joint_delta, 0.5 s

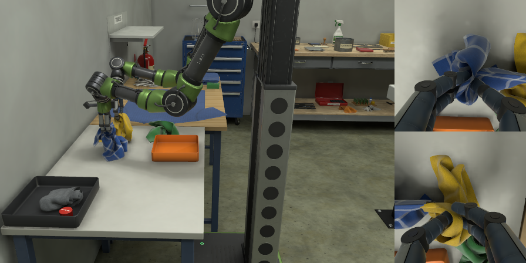R joints 12 17 85 43 -106 90, 563 -245 112, 0 3 -100, -1 -100 -3, 0, tips 0 -14 148, 12 -4 144, -12 -1 145. L joints -21 22 79 39 -83 113, 569 -45 118, 1 -4 -100, 2 -100 4, 0, tips 0 21 147, 12 5 143, -12 3 144. Torso joints 708. Base. Camera 180 1397 686, 0 -93 -37, -100 -1 1

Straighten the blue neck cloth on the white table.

R493497506490508513501t500536480i500485491m500483489 L489511484483504515500t500463481i500511493m500516490 B500500500
